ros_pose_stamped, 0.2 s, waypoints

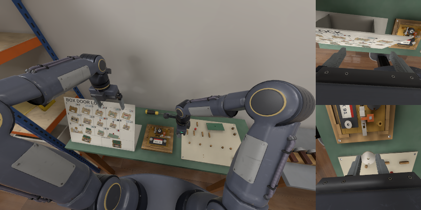R 415 -64 954, 0 -1 -100, 100 0 0, 35. L 404 299 1152, 0 0 -100, 0 -100 0, 110. Base. Camera 51 12 1590, 66 10 -74, 14 -99 0
right_pose: {position: {x: 0.4153, y: -0.0637, z: 0.9538}, orientation: {x: 0.707, y: 0.707, z: -0.003, w: 0.002}}
right_gripper: {position: 0.0347}
left_pose: {position: {x: 0.4042, y: 0.2992, z: 1.1519}, orientation: {x: 1.000, y: 0.000, z: -0.001, w: 0.000}}
left_gripper: {position: 0.1100}
base: {forward: 0.0000, left: 0.0000, turn_left: 0.000}

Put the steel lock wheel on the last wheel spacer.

right_pose: {position: {x: 0.4250, y: -0.0123, z: 0.9538}, orientation: {x: 0.711, y: 0.704, z: -0.003, w: 0.000}}
right_gripper: {position: 0.0261}
left_pose: {position: {x: 0.4038, y: 0.2996, z: 1.1519}, orientation: {x: 1.000, y: 0.000, z: 0.000, w: 0.000}}
base: {forward: 0.0005, left: 0.0004, turn_left: 0.001}
